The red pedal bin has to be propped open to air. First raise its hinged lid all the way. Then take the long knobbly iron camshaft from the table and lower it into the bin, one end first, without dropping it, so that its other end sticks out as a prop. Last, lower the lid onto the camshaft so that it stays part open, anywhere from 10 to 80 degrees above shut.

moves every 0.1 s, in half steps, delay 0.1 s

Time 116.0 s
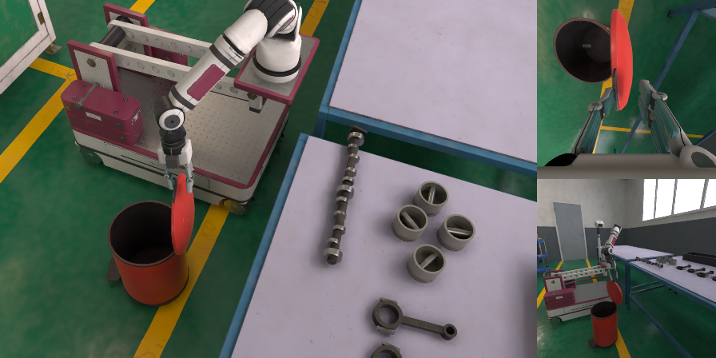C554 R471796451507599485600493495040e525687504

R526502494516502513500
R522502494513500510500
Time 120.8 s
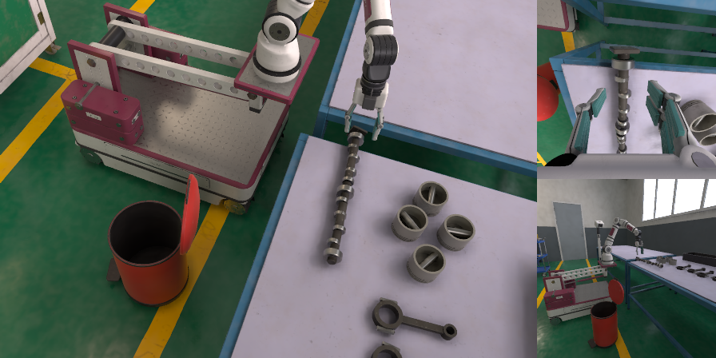C554 R594756477503599485597493478065e578659565

hold
hold
R494512500500502500500
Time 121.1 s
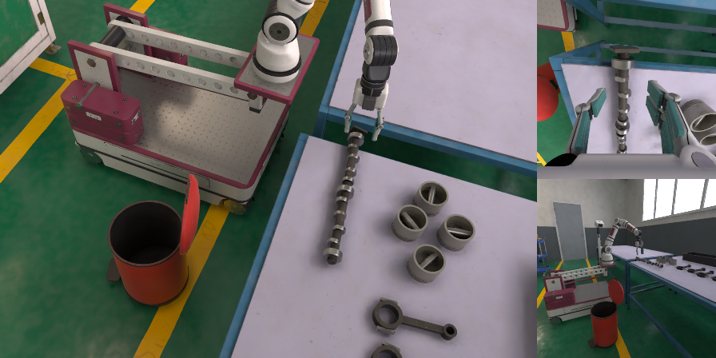C554 R594756477503599485597493478065e578659565

R490530498500504500497
R491542496500504500500
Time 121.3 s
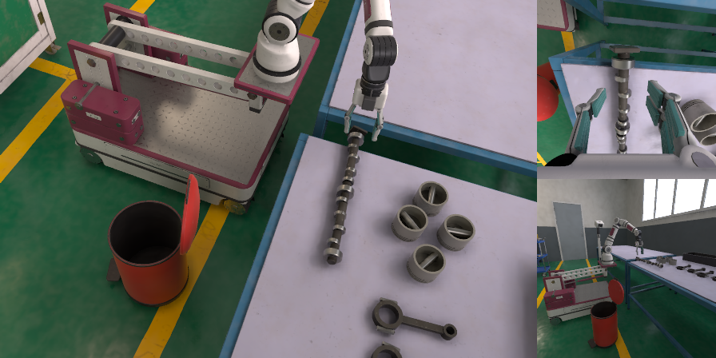C554 R594758477503599485597493477065e579659564

R492546494498504499493
R493548495
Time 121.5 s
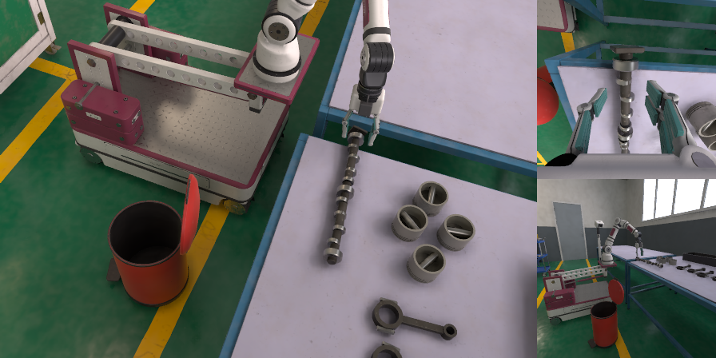C554 R593763476503599485597493475062e581660562

R498544495500500500497
R500536496
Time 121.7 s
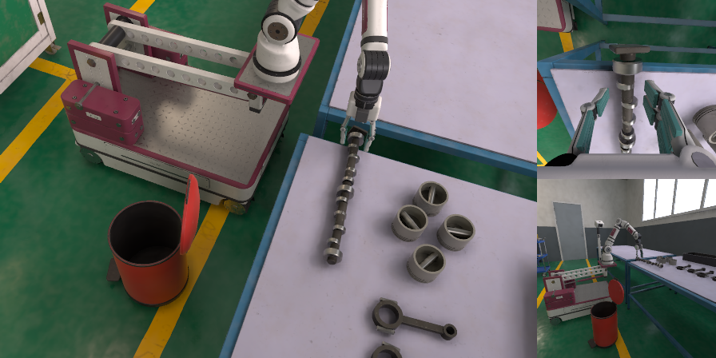C554 R592767476503599485596493474056e583662560

R499524497
R499512497
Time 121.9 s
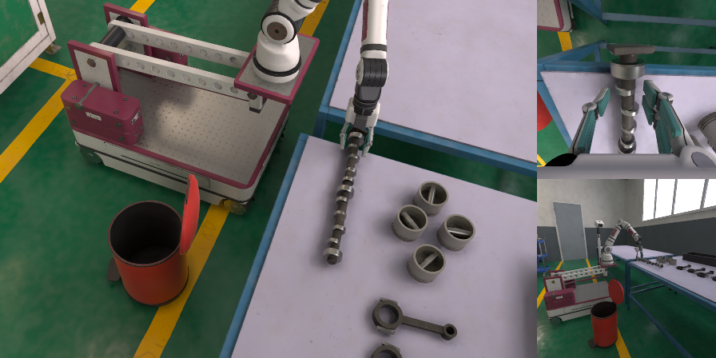C554 R592773475503599485597494475052e585664557

R501504498
hold
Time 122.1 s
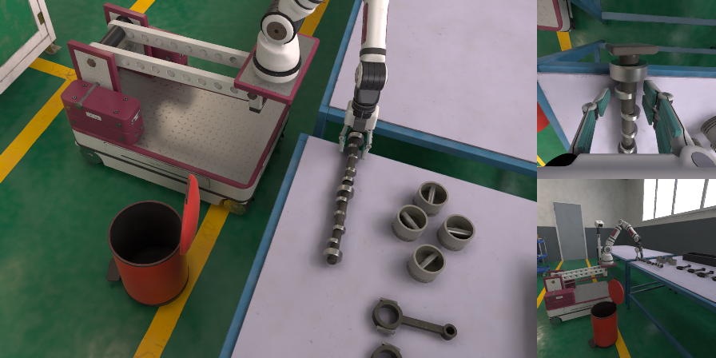C554 R592775475503599485597494475052e586665556

hold
R497496501501500498460
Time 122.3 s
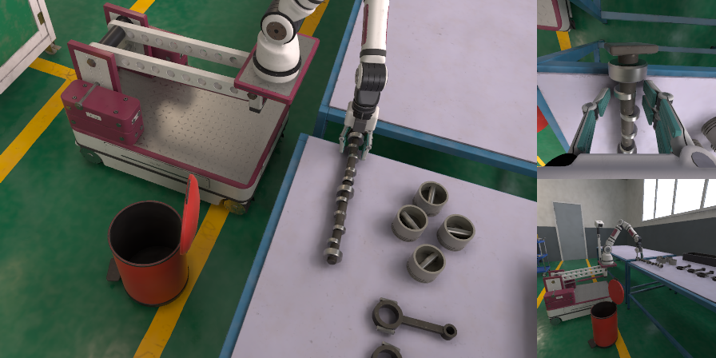C554 R593775474503599485597494475052e586665556

R497496501500500500460
R499498502498500499460
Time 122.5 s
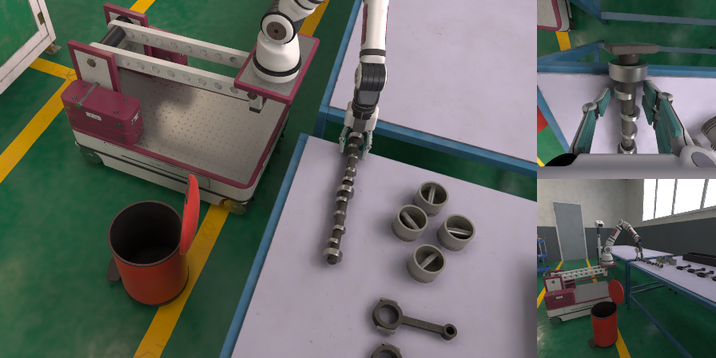C554 R592775474503599485596493475047e586665556

R499498502498500499463
hold
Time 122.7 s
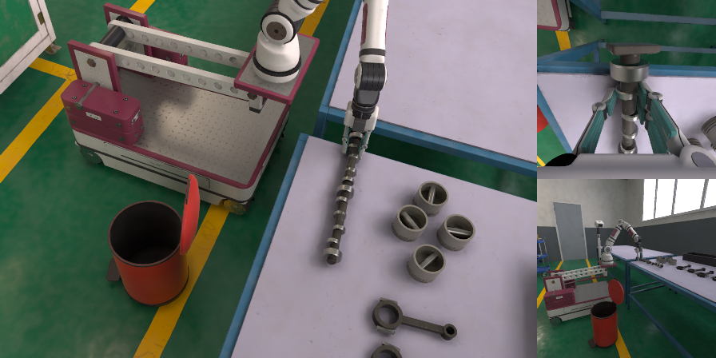C554 R592775474503599484596493474032e585664556

hold
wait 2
R500478500505500498500
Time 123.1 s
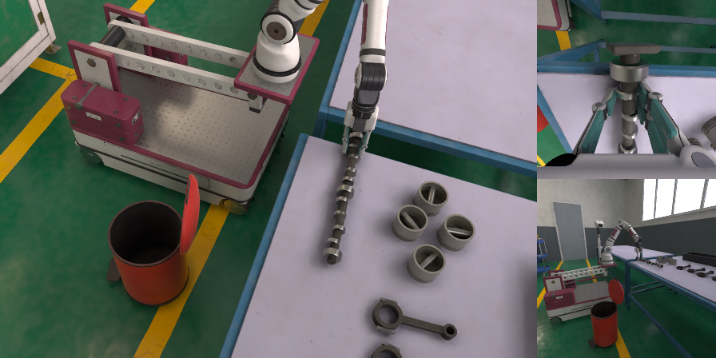C554 R592775474503599485596493474032e586664556

R499454497512500496500
R497422492518500492500
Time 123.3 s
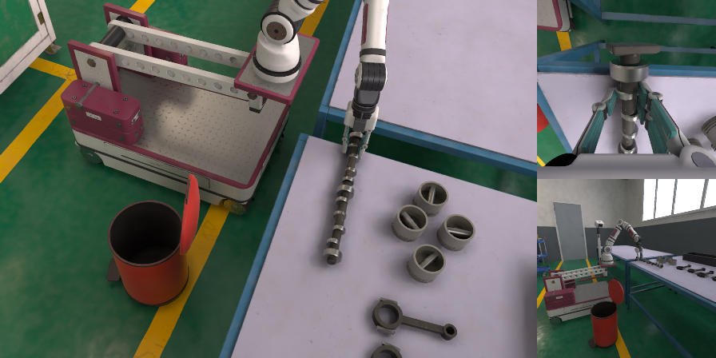C554 R592774474503599487596494474032e585664556

R495396487525500491500e480494481
R491378479527500492500
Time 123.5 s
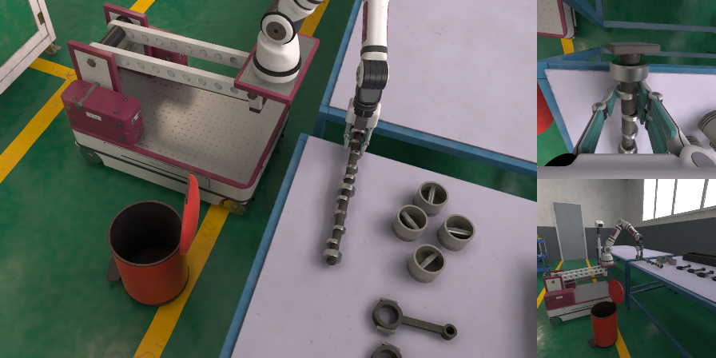C554 R592768474505600494596494474032e583664554

R493378471528500490500
R496384464529502488500
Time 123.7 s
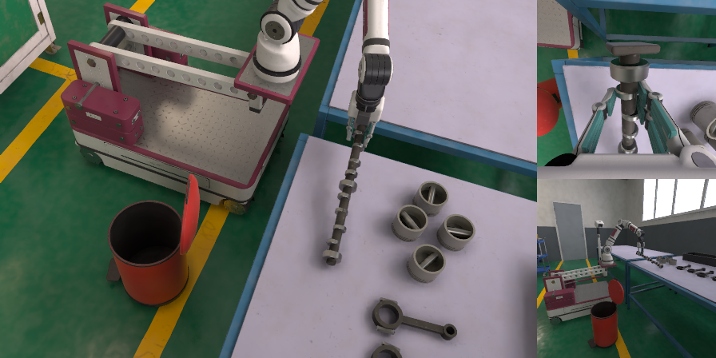C554 R592756472508600505596494473032e582664551

R503392456528508485500
R517402449522516479500
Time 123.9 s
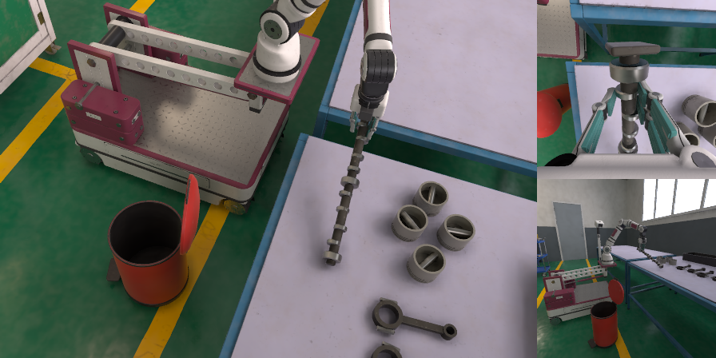C554 R591744468512598517595494471032e580666543

R527414444517524475500
R533424442513530473500
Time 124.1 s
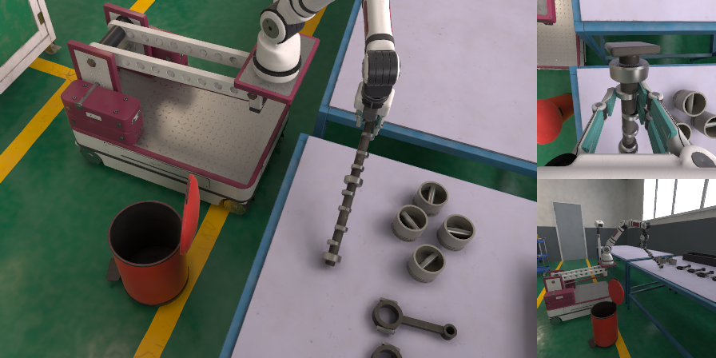C554 R592736464517596524594492467032e579670534

R531430441511532472500
R527436440509532473500
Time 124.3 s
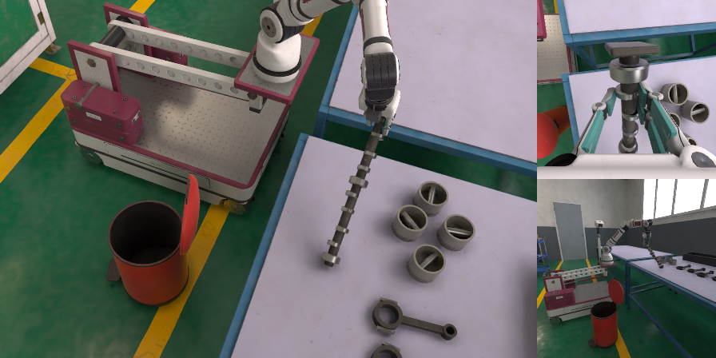C554 R597726456531591529587485453032e576675526

R524440441505532472500e456522454
R520444441503534473500e457516463
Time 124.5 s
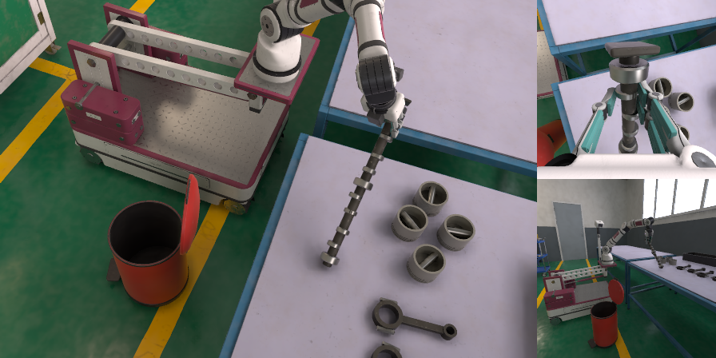C554 R600720449542586528579481441032e573679519

R516444440503536473500e463514469
R514448439502536475500e469514474
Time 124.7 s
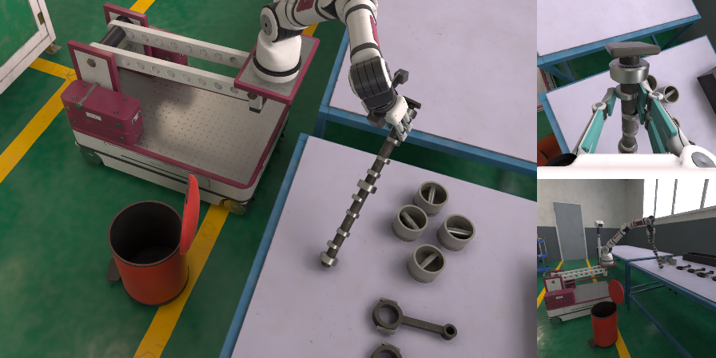C554 R602715443553581524568476431032e568681514

R510450439502536475500e469512481
R507452442500536474500
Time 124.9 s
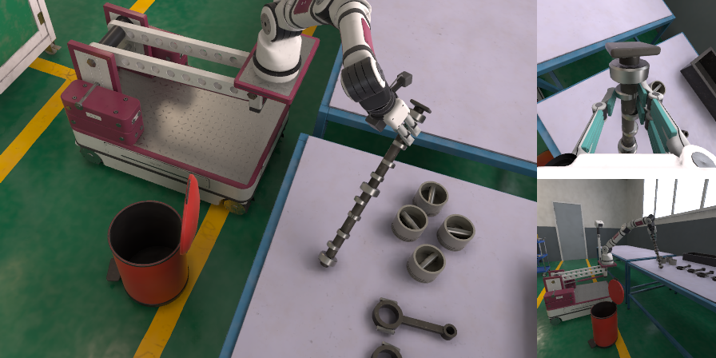C554 R604711436563576518556472422032e565683511

R500452442499538476500
R496454442498538478500
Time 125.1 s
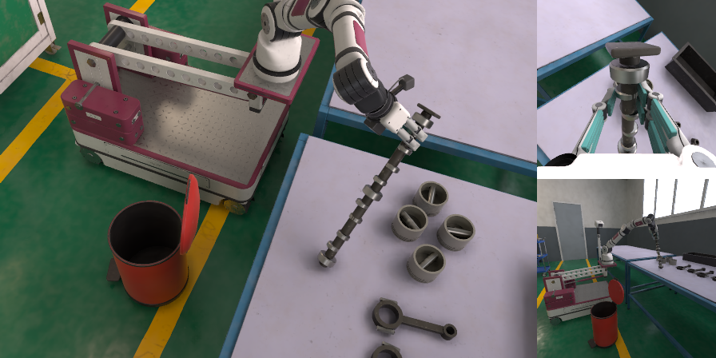C554 R605707429571570510542470414032e562684509

R493454443498538478500
R489456443497540477500
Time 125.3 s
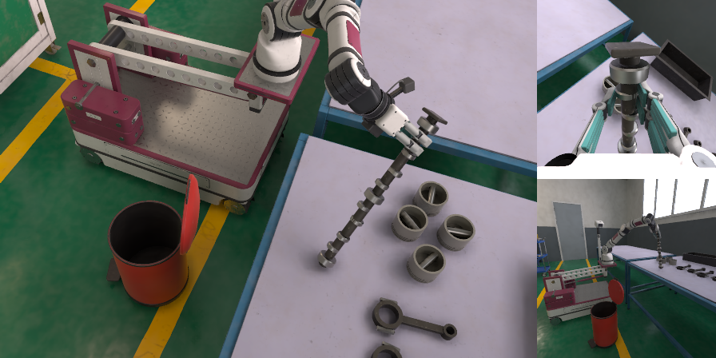C554 R605704423577564500527468409032e560684509

R485456446496540479500
R482458449497540481500
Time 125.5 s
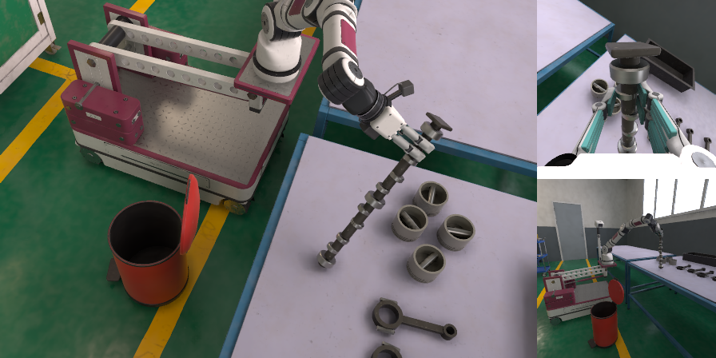C554 R604700416581558488510467406032e559682509

R477458451497540481500
R474458453496540479500
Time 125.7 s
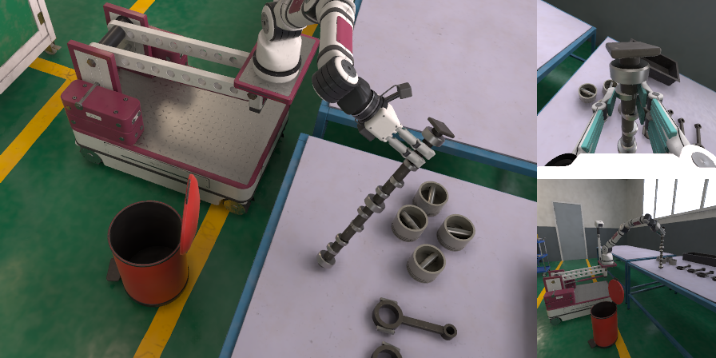C554 R602697411582553476494468406032e558680511

R470460453496540479500
R466460458495540481500
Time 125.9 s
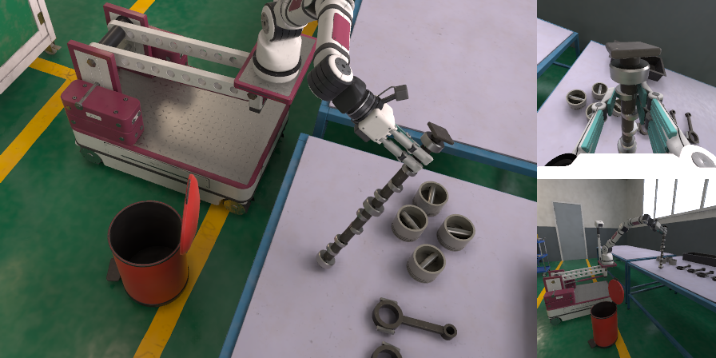C554 R600695405581547464477469408032e558678513

R460462462497540481500e513480527
R455462466497540481500e513482527
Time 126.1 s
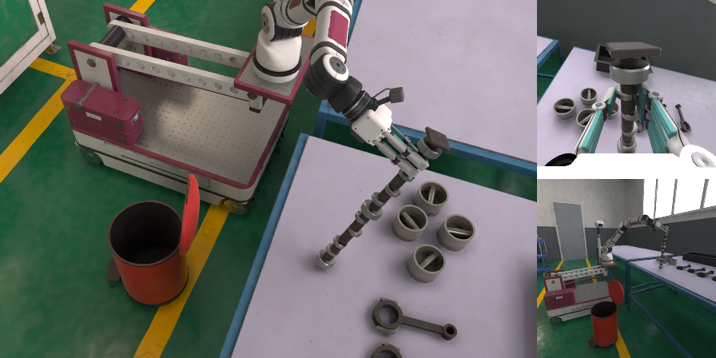C554 R597693401579543456466471411032e559676516

R453462468497540481500e508480527
R448464470497540481500
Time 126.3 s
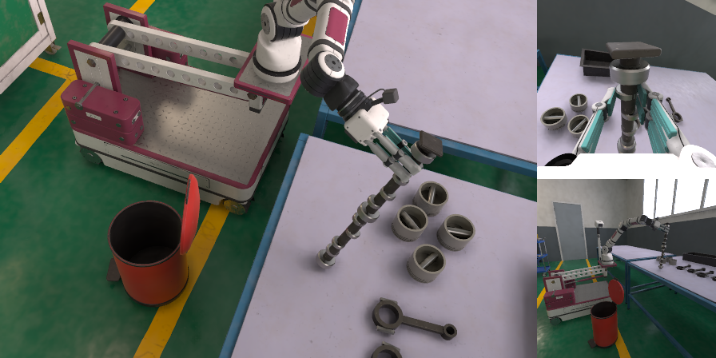C554 R592690395573537442447475419032e560675518

R442464472497540481500
R438464477497540481500
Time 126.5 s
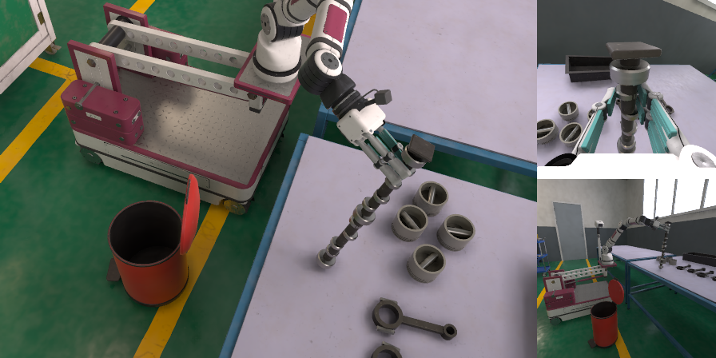C554 R586688392565532432434480427032e561673520

R431464483495540481500
R425466487496538479500
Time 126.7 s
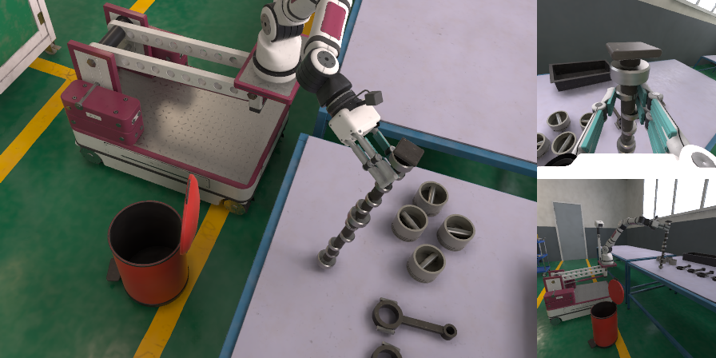C554 R580687388557529423423486438032e561671522

R426464491498532480500
R439450496498524484500
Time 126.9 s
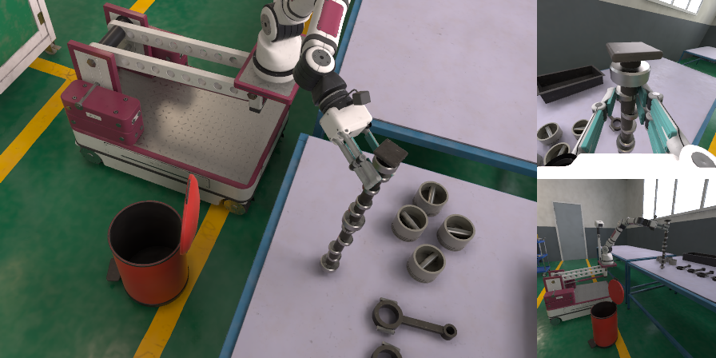C554 R573686386547525416414492449032e561670524

R459440500498516490500
R481438503
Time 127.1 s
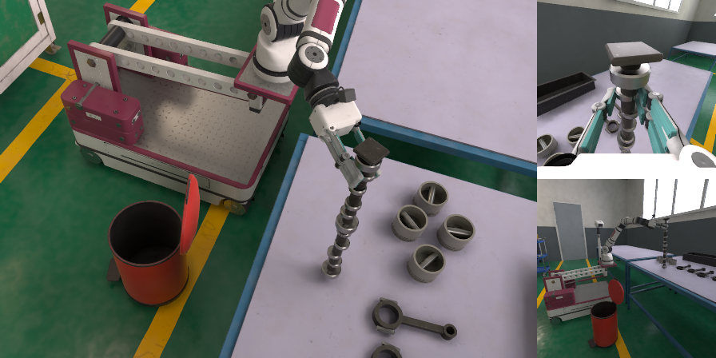C554 R566683385541523412409499458032e560669525

R494444504
R498462504494502498500
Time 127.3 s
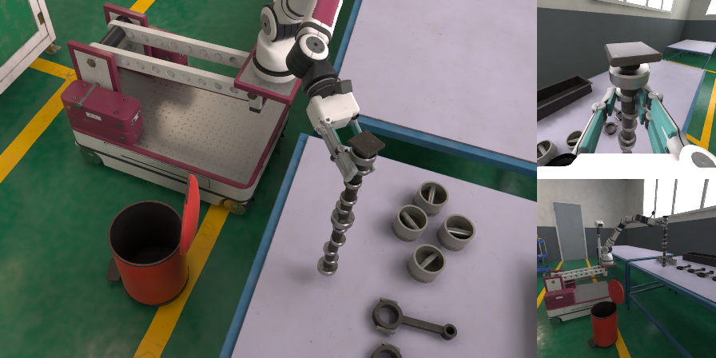C554 R563678385538523410408500461032e559669525

R498476504494502498500
hold
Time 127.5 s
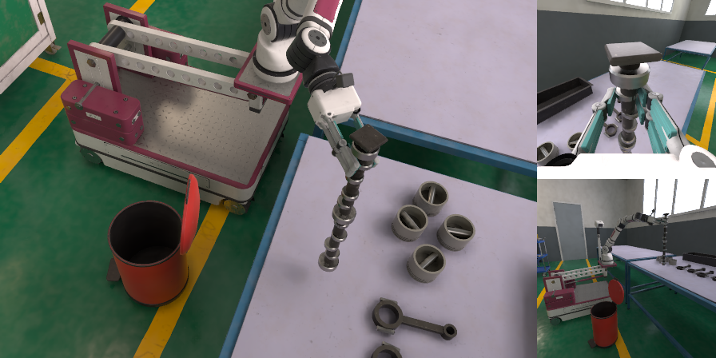C554 R563675385538523410408500461032e559668525

hold
R479486515
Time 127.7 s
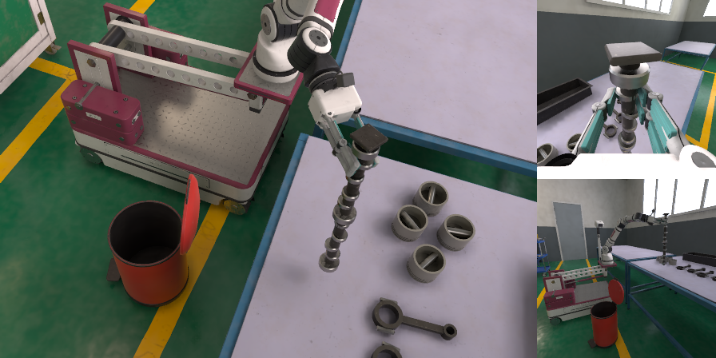C554 R564675385537522410408500462032e559668526

R459486526
R429484540
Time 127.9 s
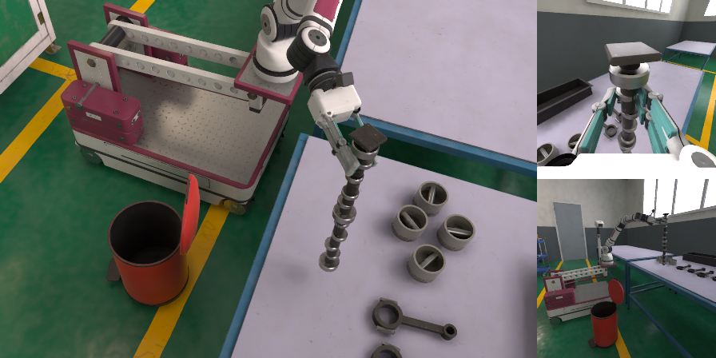C554 R562675386538522410408501461032e558668526

R411486552e473476530
R396486559
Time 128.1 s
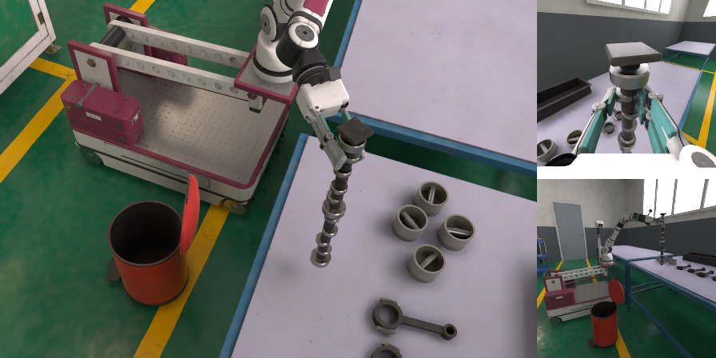C554 R558675388538522410408500461032e556665529

R395488560
R390488563
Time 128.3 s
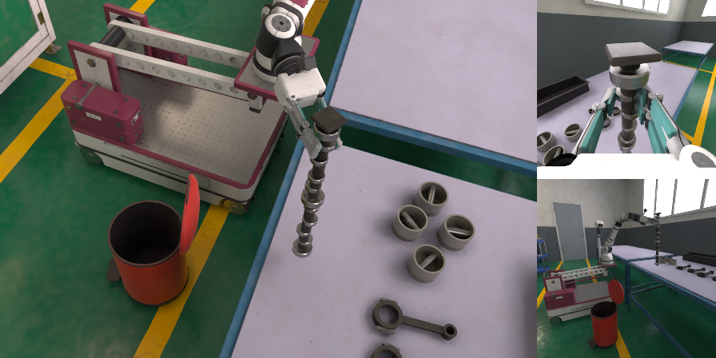C554 R545675395538522410408500462032e552663533

R390488563
R390488563
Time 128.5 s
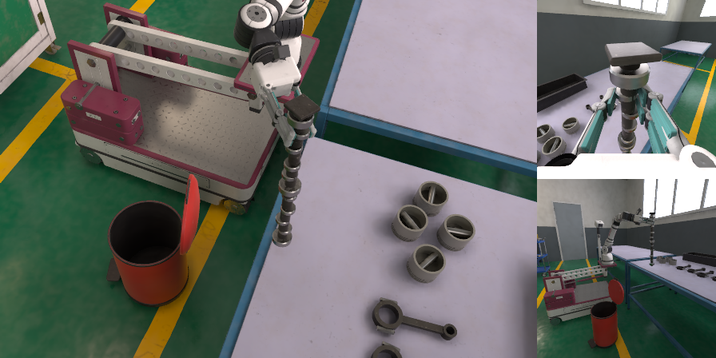C554 R536675400537522410408500462032e548660536

R390488561
R390488563
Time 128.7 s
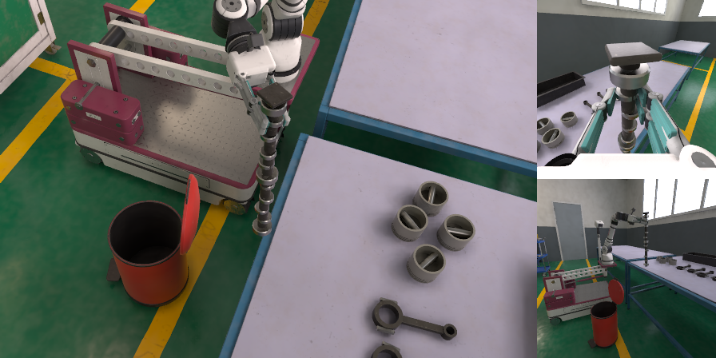C554 R521675408538522410408500462032e543659539

R390488563
R390488563
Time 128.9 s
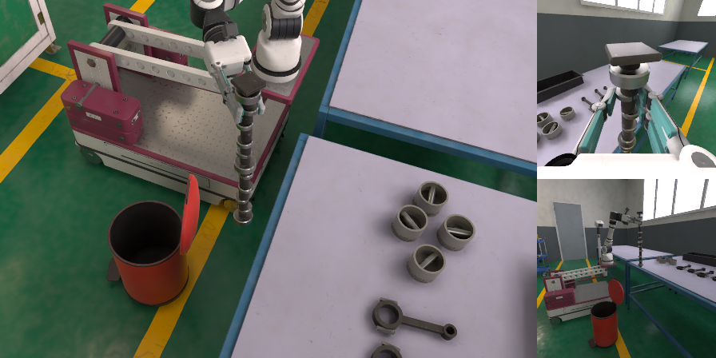C554 R509675415538522410408500462032e539658540

R390490561e464508487
R390492561
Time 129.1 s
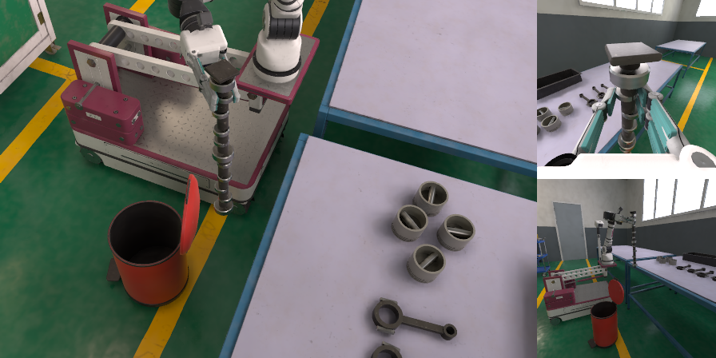C554 R500675420537522410408500462032e535658540

R392494562
R390502561
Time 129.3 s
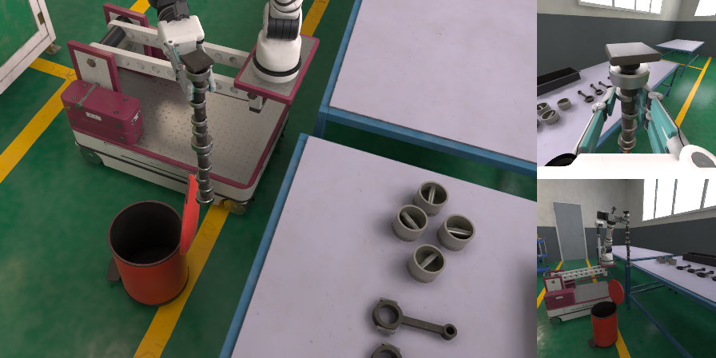C554 R485675428538522410408500461032e530660538

R393514560
R396528559496502498500
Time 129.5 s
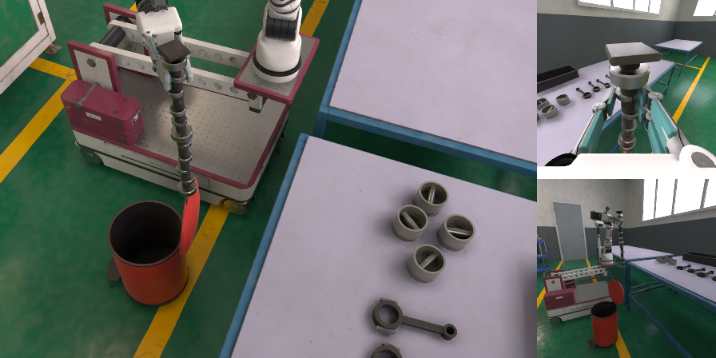C554 R473676434537522410408500462032e525661536

R401540556
R410560551e438536472
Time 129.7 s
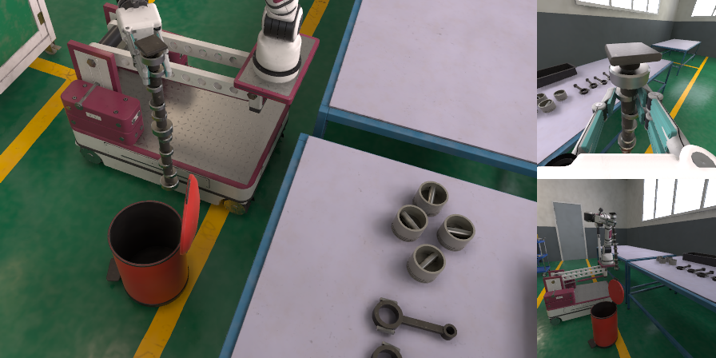C554 R462680440537522410407500462032e518664534

R420574547
R435586538
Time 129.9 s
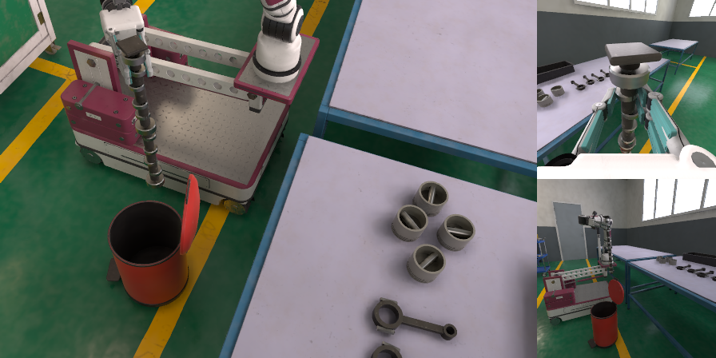C554 R454684445537521409407500462032e511667531

R446596532
R463604521499500497500
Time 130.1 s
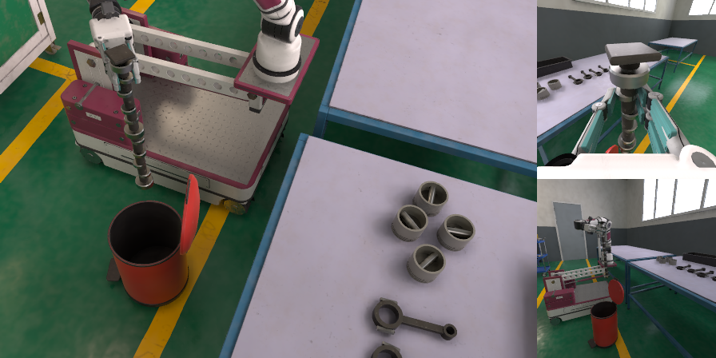C554 R444697450536522409407499463032e505671529

R475608518e464544468
R486608512
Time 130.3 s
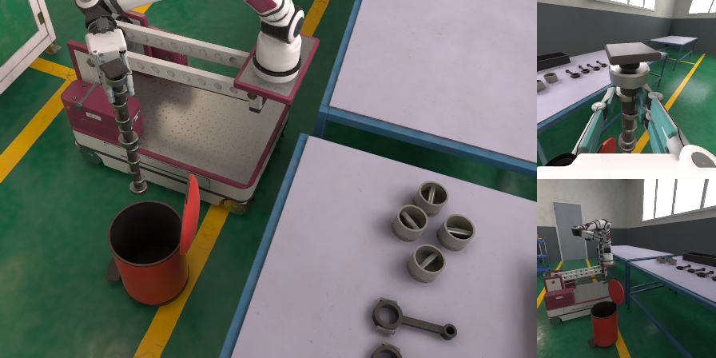C554 R440710452536522409407500463032e501676526

R492612508
R496608505
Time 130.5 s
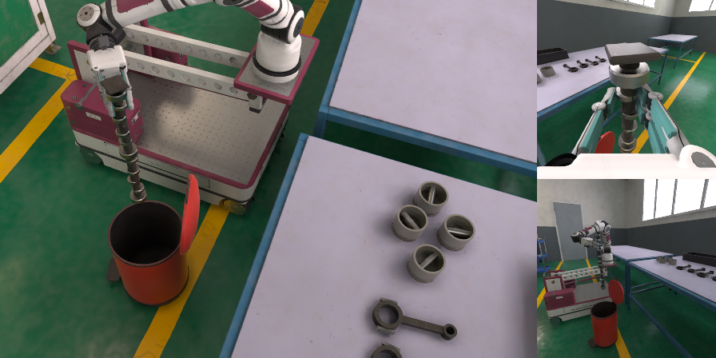C554 R438720453536522409407500463032e497681522

R498610504
R501610503e462550482
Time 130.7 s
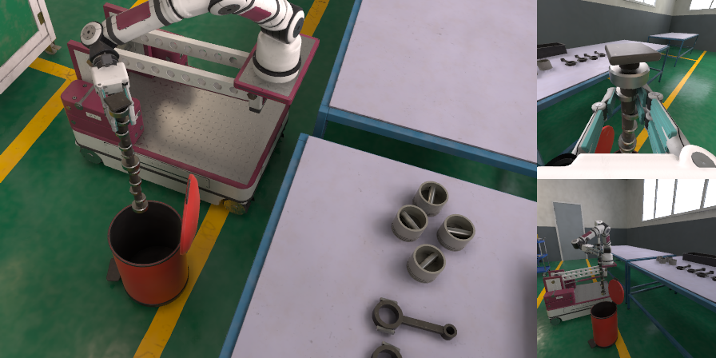C554 R438737453536522409407500463032e494686519

R500610504e459554483
R498608504
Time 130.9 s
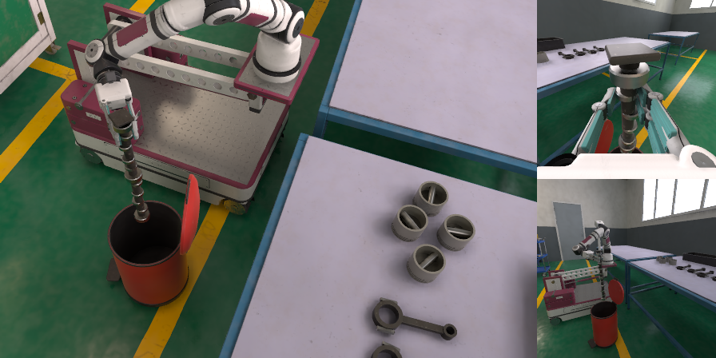C554 R438747453536522409407500463032e490692517

R499608502
R500610504
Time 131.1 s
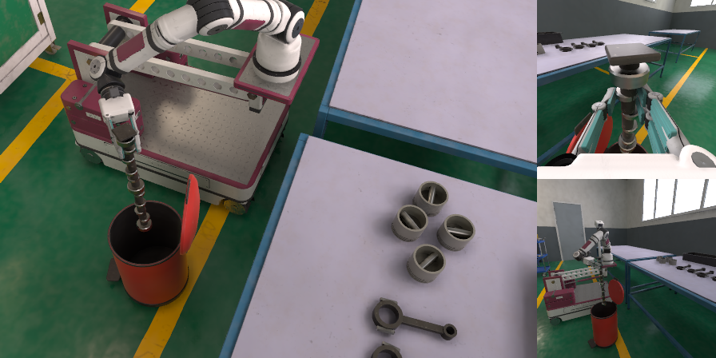C554 R438764453536522409407500463032e486698514

R500610504e465584479
R498608504e470590479
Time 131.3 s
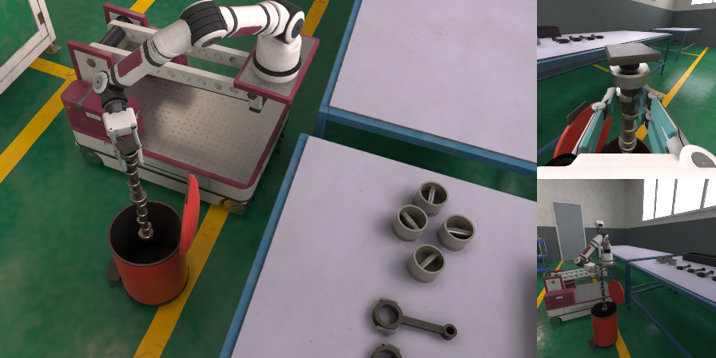C554 R438778453536522409407500463032e482707512

R501612503
R499612502498502499500
